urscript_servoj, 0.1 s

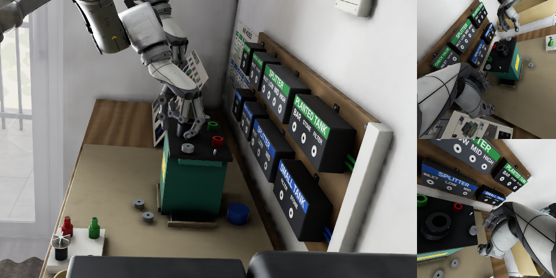R joints 125 46 -111 120 86 -80 127, 610 -97 265, -2 -7 -100, 83 -56 2, 44, tips 14 21 134, 26 81 135, 7 81 136, -11 44 71. L joints 97 83 -78 120 103 -58 15, 592 242 303, -4 5 -100, -71 70 6, 38, tips 14 -24 134, 26 -78 136, 6 -78 136, -11 -44 71. Torso joints 656. Base. Camera 516 -941 623, 18 90 -40, 98 -13 14
servoj([2.1899, 0.7989, -1.9408, 2.0964, 1.4926, -1.3924, 2.2121]) # right
rq_move(147) # right
set_thumb([0.014, 0.021, 0.134]) # right
set_index([0.026, 0.081, 0.135]) # right
set_middle([0.007, 0.081, 0.136]) # right
set_ring([-0.011, 0.044, 0.071]) # right
servoj([1.6897, 1.4532, -1.3552, 2.1013, 1.7961, -1.0041, 0.2634]) # left
rq_move(162) # left
set_thumb([0.014, -0.024, 0.134]) # left
set_index([0.026, -0.078, 0.136]) # left
set_middle([0.006, -0.078, 0.136]) # left
set_ring([-0.011, -0.044, 0.071]) # left
set_torso([0.656])
set_base([0.000, 0.000, 0.0000])

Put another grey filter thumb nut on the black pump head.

servoj([2.1677, 0.8925, -1.9466, 2.1987, 1.3257, -1.2733, 2.0318]) # right
rq_move(146) # right
set_index([0.025, 0.082, 0.135]) # right
set_ring([-0.011, 0.044, 0.070]) # right
servoj([1.7199, 1.5253, -1.3691, 2.1626, 1.7532, -1.0490, 0.4205]) # left
set_index([0.026, -0.078, 0.135]) # left
set_base([0.000, 0.000, -0.0001])
